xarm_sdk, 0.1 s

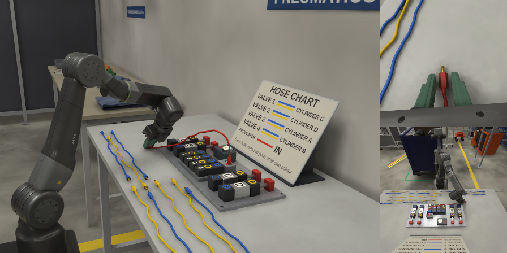R 503 285 19, -22 59 -78, 94 35 0, 24. Base. Camera 69 -1106 551, 39 87 -30, 92 -40 2
arm.set_servo_cartesian([503.3, 285.4, 19.1, -179.7, -38.8, 110.1])
arm.set_gripper_position(182)
base.move(0.0, 0.0, 0.0)

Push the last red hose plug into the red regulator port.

arm.set_servo_cartesian([503.6, 285.2, 19.2, -180.2, -39.0, 110.4])
arm.set_gripper_position(0)
base.move(0.1, 0.0, 0.0)
